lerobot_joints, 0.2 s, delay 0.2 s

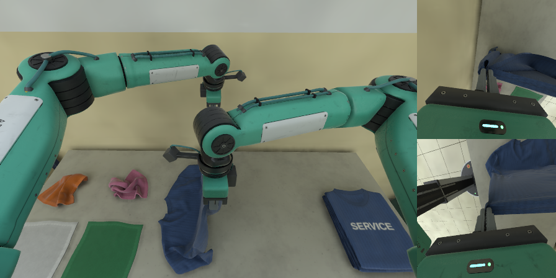R joints 91 21 -90 127 100 -87 15, 339 -13 1303, -18 0 -98, 98 0 -18, 2. L joints 97 9 -101 71 87 -77 -27, 719 -18 1302, 24 0 -97, -97 0 -24, 4. Torso joints 943. Base. Head 0 46. Camera 138 0 1735, 69 0 -72, 0 -100 0
{"right_j1.pos": 90.8, "right_j2.pos": 21.0, "right_j3.pos": -89.5, "right_j4.pos": 126.8, "right_j5.pos": 100.5, "right_j6.pos": -87.4, "right_j7.pos": 15.4, "right_grip.pos": 2, "left_j1.pos": 96.9, "left_j2.pos": 9.0, "left_j3.pos": -100.6, "left_j4.pos": 70.8, "left_j5.pos": 87.3, "left_j6.pos": -76.7, "left_j7.pos": -27.4, "left_grip.pos": 4, "t1.pos": 943.1, "forward.pos": 0.0, "left.pos": 0.0, "turn_left.pos": 0.0, "pan.pos": -0.1, "tilt.pos": 45.8}

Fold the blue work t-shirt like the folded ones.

{"right_j1.pos": 91.1, "right_j2.pos": 16.3, "right_j3.pos": -88.8, "right_j4.pos": 123.5, "right_j5.pos": 101.3, "right_j6.pos": -87.5, "right_j7.pos": 16.9, "right_grip.pos": 1, "left_j1.pos": 98.2, "left_j2.pos": 12.9, "left_j3.pos": -101.4, "left_j4.pos": 74.0, "left_j5.pos": 88.0, "left_j6.pos": -76.3, "left_j7.pos": -28.3, "left_grip.pos": 3, "t1.pos": 937.0, "forward.pos": -0.4, "left.pos": -27.2, "turn_left.pos": 0.0, "pan.pos": -0.1, "tilt.pos": 45.8}
